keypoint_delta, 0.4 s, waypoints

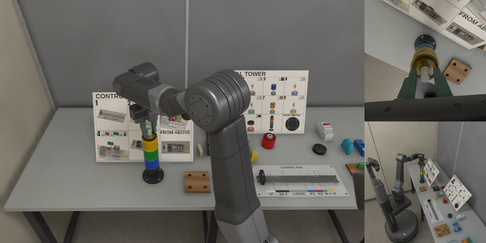R -116 669 749, 0 100 0, 83 0 55, 28. Base. Camera 918, 0 64 77, 100 0 0

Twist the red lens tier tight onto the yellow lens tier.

R500493500468499478533499523
